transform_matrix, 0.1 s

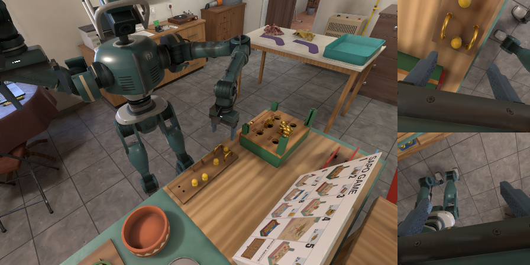R 328 -318 444, 0 0 -100, 0 -100 0, 110. L 474 190 134, 0 0 -100, -94 -34 0, 80. Base. Camera 954 -198 712, -64 36 -68, 54 84 -7
right matrix: 1.000 -0.001 0.000 0.328 -0.001 -1.000 0.000 -0.318 0.000 0.000 -1.000 0.444; gripper: 0.110
left matrix: 0.339 -0.941 -0.003 0.474 -0.941 -0.339 -0.002 0.190 0.001 0.003 -1.000 0.134; gripper: 0.080
base: 0.000 0.000 0.000

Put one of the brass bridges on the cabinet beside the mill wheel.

right matrix: 1.000 -0.001 0.000 0.329 -0.001 -1.000 0.000 -0.318 0.000 0.000 -1.000 0.444
left matrix: 0.213 -0.977 -0.003 0.470 -0.977 -0.213 0.000 0.168 0.000 0.003 -1.000 0.122
